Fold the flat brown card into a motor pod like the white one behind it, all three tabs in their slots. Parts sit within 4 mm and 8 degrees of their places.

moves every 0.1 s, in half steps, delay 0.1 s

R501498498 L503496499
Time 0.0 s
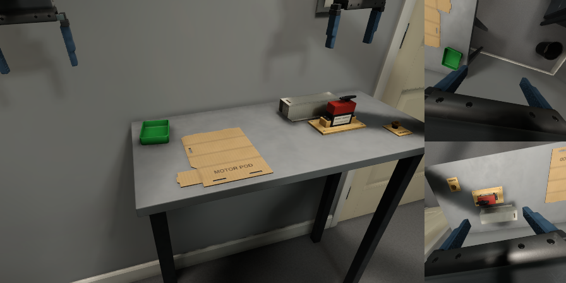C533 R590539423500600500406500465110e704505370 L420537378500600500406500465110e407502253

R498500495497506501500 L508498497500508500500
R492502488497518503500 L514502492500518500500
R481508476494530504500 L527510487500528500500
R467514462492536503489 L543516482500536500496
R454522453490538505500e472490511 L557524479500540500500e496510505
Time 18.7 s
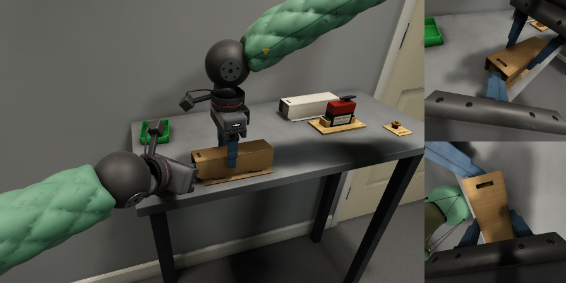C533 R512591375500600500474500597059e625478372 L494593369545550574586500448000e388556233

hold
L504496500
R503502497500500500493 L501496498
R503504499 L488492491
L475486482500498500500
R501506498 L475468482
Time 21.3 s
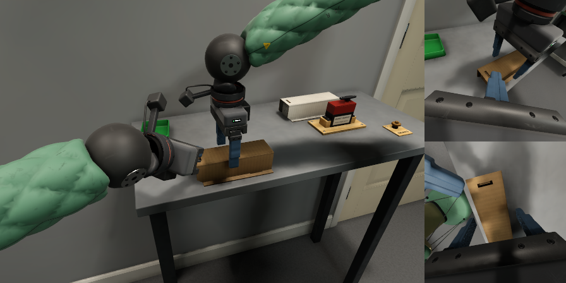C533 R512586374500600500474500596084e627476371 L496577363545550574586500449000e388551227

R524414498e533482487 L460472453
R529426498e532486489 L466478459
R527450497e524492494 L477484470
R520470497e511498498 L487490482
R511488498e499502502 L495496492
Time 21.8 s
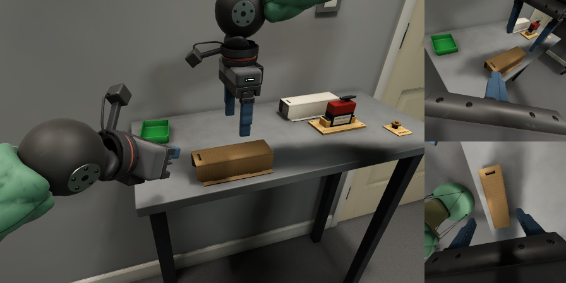C533 R518567374500600500474500596084e638470366 L486569351544550574586500449000e389555208

hold
hold
hold
hold
hold
L503496499
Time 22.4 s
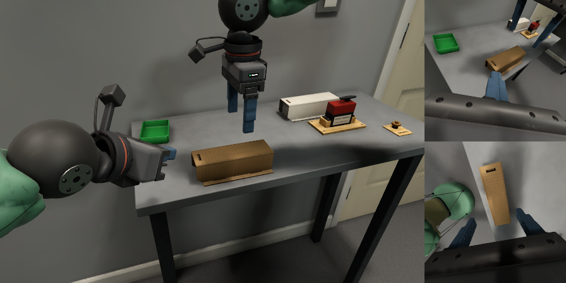C533 R518566374500600500474500596084e638470365 L485569350545550574586500449000e389555207

L503496497
hold
hold
hold
hold
hold
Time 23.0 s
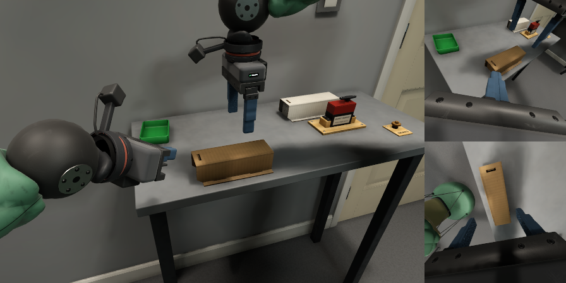C533 R518566374500600500474500596084e638470365 L485569350545550574586500449000e389555207

hold
hold
hold
hold
hold
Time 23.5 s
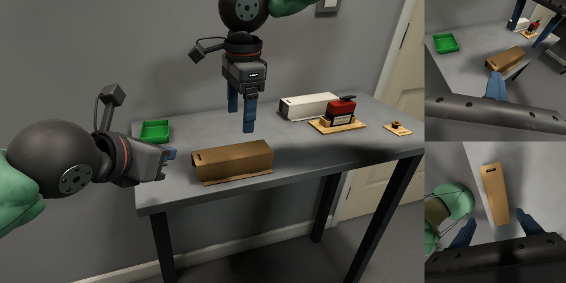C533 R518566374500600500474500596084e638470365 L485569350545550574586500449000e389555207

done
